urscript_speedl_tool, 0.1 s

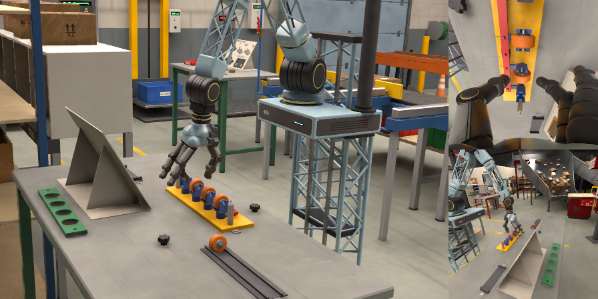R -70 539 1696, -5 100 8, -87 -1 -49, 53, tips 0 -40 175, 30 104 172, 0 37 178, -30 104 172. Base. Camera 645, 1 26 97, 100 -3 0

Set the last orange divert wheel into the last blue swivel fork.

speedl(in_tool([0.256, 0.072, -0.063, 0.04, 0.14, 0.01]), a=5)
rq_move(156)
set_thumb([0.000, 0.000, 0.000])
set_index([0.000, 0.044, -0.036])
set_middle([0.000, 0.000, 0.000])
set_ring([0.000, 0.031, -0.028])
set_base([0.000, 0.000, 0.00])
